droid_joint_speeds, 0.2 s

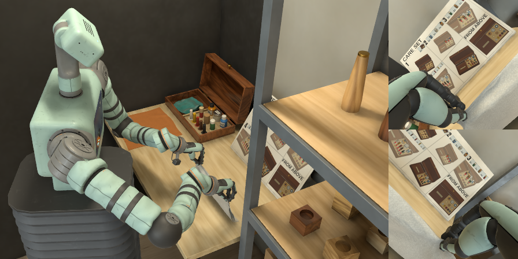R joints 59 43 -78 106 27 -62 93, 504 -53 124, 25 11 -96, 89 38 27, 0, tips 13 31 105, 18 41 105, 3 38 105. L joints 15 19 -41 120 11 -117 104, 419 145 122, 25 11 -96, -88 -38 -27, 0, tips 13 -32 105, 18 -42 106, 3 -38 103. Torso joints 300. Base. Camera 313 -1149 1218, 5 81 -59, 100 -6 0

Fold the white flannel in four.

[-0.31, 0.10, -0.01, 0.25, -0.52, -0.07, 0.24, 0.99, 0.000, 0.000, 0.000, 0.000, 0.000, 0.000, 0.000, 0.000, 0.000, -0.17, 0.05, -0.33, 0.04, -0.41, 0.07, 0.24, 1.00, 0.000, 0.000, 0.000, 0.000, 0.000, 0.000, 0.000, 0.000, 0.000, -0.002, 0.000, 0.000, 0.00]
